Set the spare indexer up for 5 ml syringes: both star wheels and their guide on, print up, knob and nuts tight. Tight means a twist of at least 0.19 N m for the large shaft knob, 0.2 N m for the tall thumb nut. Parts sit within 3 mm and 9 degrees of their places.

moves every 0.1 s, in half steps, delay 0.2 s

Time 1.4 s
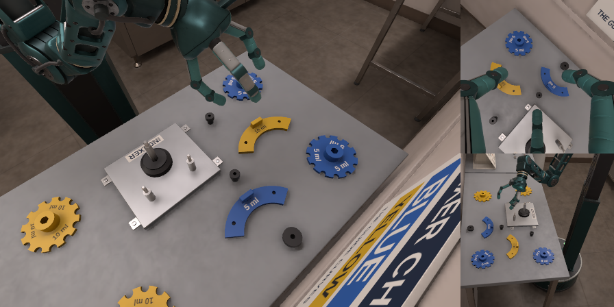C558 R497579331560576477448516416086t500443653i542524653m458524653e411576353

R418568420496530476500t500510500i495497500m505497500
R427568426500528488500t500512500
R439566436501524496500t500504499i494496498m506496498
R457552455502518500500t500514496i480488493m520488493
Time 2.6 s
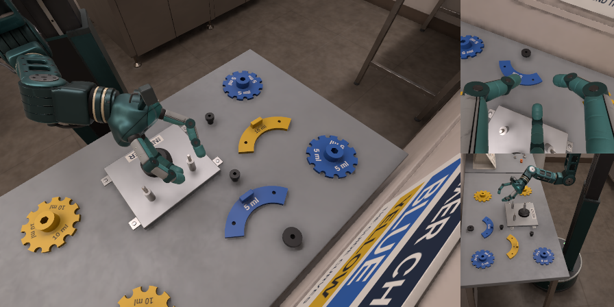C558 R472601305567558453430528434057t500463653i532518652m468518652e379582371

R500500500 B482500473
R496498503 B473501459
R495496505 B466502446
B459502437
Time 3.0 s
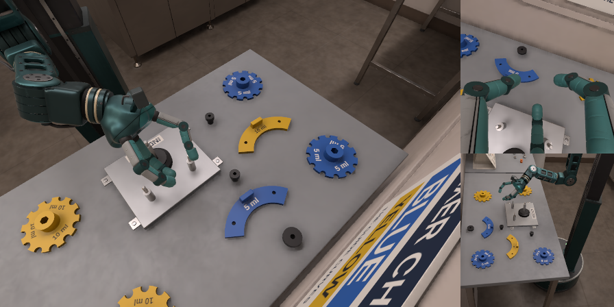C558 R466602304564559450427528438058t500463653i532519652m468519652e377582374

R498498502 B454503431
B451503425
R500500500500502500500 B449504421
B448504422
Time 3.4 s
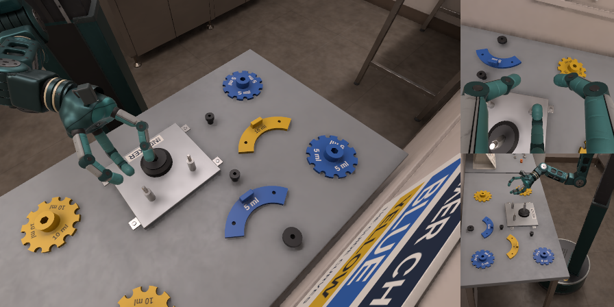C558 R443601306554558439416528453058t500463653i532519652m468519652e370582389

B449504424
B453503430
B458503437
B465502446
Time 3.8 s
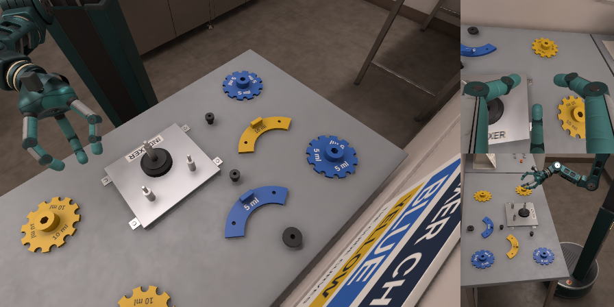C558 R417601313538558428408528473058t500463653i532519652m468519652e365582410

R503502495 B472502458
B480501471
R501502496 B489501485
R502502498 B497501497
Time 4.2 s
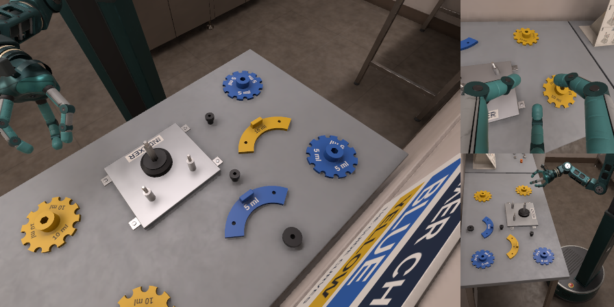C558 R402601321527558423405528487058t500463653i532519652m468519652e364582426

R501502496502498500500 B500501507
B500501516
B499501526
R503500504 B498501535
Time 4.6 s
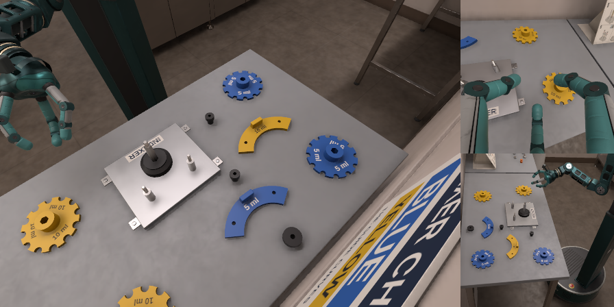C558 R402601322528558424405528487058t500463653i532519652m468519652e364582429

B497501544
B497501552
R502500500 B497500560
B497500566
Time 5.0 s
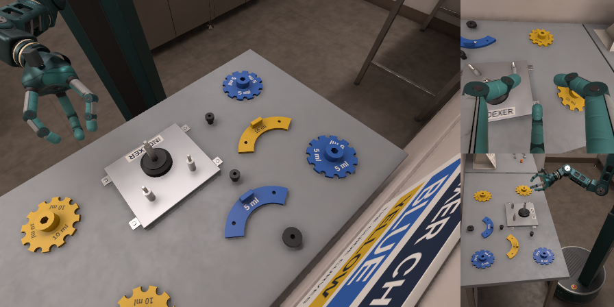C558 R416601327536559427407528477058t500463653i532519652m468519652e366582429

B496500572
B495500576
B495500581
B495500584
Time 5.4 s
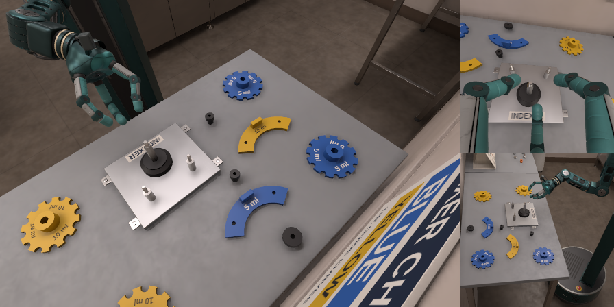C558 R438602339549559436413528459058t500463653i532519652m468519652e369582430

R500500502 B495500586
R500500500 B495500587
B495500587
B495500586
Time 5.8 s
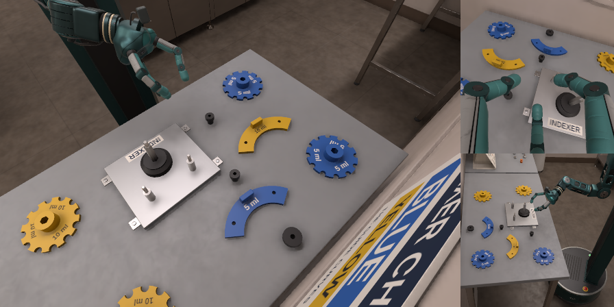C558 R461601361563559449425528440058t500463653i532519652m468519652e373582432

B495500584
B495500581
B496500576
B496500571
